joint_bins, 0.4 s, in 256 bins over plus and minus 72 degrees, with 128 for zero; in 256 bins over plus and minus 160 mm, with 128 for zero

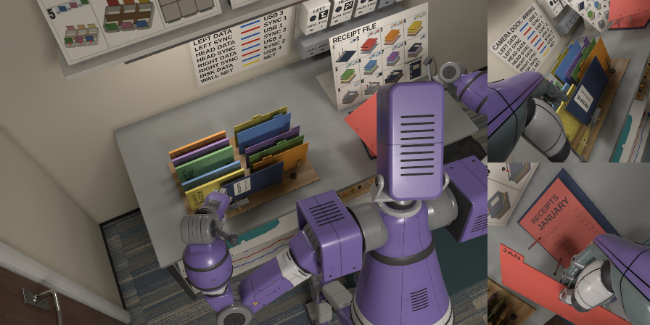R joints 99 72 -78 90 -59 78 -87, 467 -263 170, -13 95 -28, 8 -27 -96, 0, tips 15 41 123, 23 54 124, 6 54 124, -10 43 56. L joints 4 56 83 126 107 -115 -14, 240 420 301, 0 0 -100, -86 51 0, 96, tips 15 12 123, 21 -106 124, 4 -106 125, -13 -107 122. Torso joints 406. Base. Camera -188 450 1432, 45 -11 -89, -30 -95 -4

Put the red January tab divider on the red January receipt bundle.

115 125 130 99 149 125 112 0 128 128 128 128 128 128 128 128 128 128 128 128 128 128 128 128 128 128 128 255 128 128 128 128 128 128 128 128 128 128 128 128 128 128 128 128
